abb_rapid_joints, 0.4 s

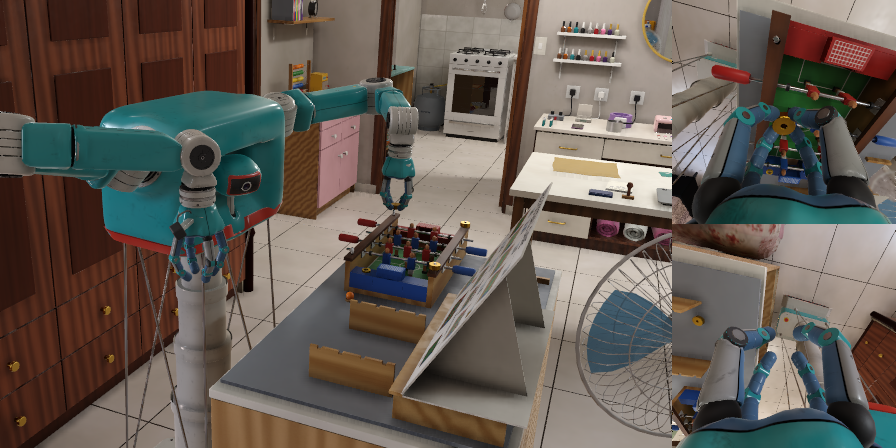R joints 55 105 -44 141 -73 83 83, 274 -363 185, 1 1 -100, -87 50 0, 30, tips 0 -22 123, 22 0 123, 0 22 123, -22 0 123. L joints 72 79 -65 123 -84 87 122, 380 305 148, 0 0 -100, 47 88 0, 18, tips 0 15 122, 16 0 123, 0 -16 122, -16 0 122. Torso joints 488. Base. Camera 963 -1267 675, -41 85 -33, 90 44 4
T_ROB_R: MoveAbsJ [54.8,105.3,-44.1,141.3,-72.9,82.7,83.2], vmax, fine, tool0;
T_ROB_R: g_MoveTo 30.1;
T_ROB_R: Set_thumb [0.0,-21.8,123.1];
T_ROB_R: Set_index [22.4,0.0,123.4];
T_ROB_R: Set_middle [0.0,21.7,123.2];
T_ROB_R: Set_ring [-21.7,0.0,123.2];
T_ROB_L: MoveAbsJ [72.3,78.6,-65.3,122.6,-84.0,87.0,121.7], vmax, fine, tool0;
T_ROB_L: g_MoveTo 18.4;
T_ROB_L: Set_thumb [0.0,15.5,122.4];
T_ROB_L: Set_index [15.8,0.0,122.5];
T_ROB_L: Set_middle [0.0,-16.3,122.5];
T_ROB_L: Set_ring [-16.2,0.0,122.4];
Set_torso [487.9];
Set_base [0.0,0.0,0.0];

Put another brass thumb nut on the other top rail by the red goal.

T_ROB_R: MoveAbsJ [54.7,105.3,-44.1,141.3,-73.0,82.6,83.2], vmax, fine, tool0;
T_ROB_R: g_MoveTo 30.3;
T_ROB_R: Set_thumb [0.0,-21.7,122.6];
T_ROB_R: Set_index [21.6,0.0,123.3];
T_ROB_R: Set_middle [0.0,21.3,123.3];
T_ROB_R: Set_ring [-22.0,0.0,123.3];
T_ROB_L: MoveAbsJ [68.9,87.3,-64.6,125.4,-82.8,84.2,142.0], vmax, fine, tool0;
T_ROB_L: g_MoveTo 3.9;
T_ROB_L: Set_thumb [0.0,0.6,114.5];
T_ROB_L: Set_index [-5.7,0.0,110.1];
T_ROB_L: Set_middle [0.0,5.7,109.5];
T_ROB_L: Set_ring [4.8,0.0,110.4];
